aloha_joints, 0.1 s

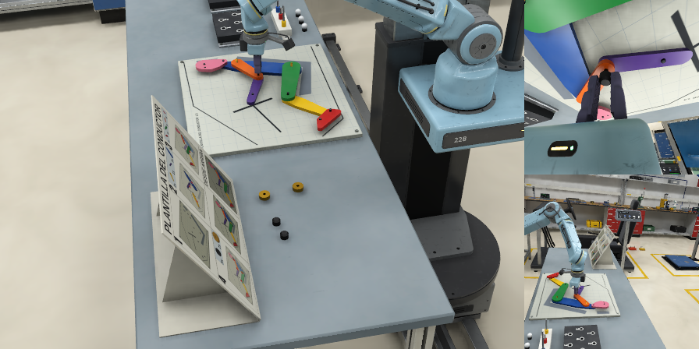R joints 87 57 -50 96 37 63 -70, -192 -485 58, 0 0 -100, 96 -27 0, 17. Torso joints 514. Base. Camera 1469 -710 1061, -76 10 -64, 17 98 -5
[1.513, 0.997, -0.877, 1.683, 0.640, 1.094, -1.224, 0.23, 0.514, 0.000, 0.000, 0.000]

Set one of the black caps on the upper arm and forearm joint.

[1.516, 1.005, -0.870, 1.683, 0.650, 1.086, -1.227, 0.00, 0.514, 0.000, 0.000, 0.000]
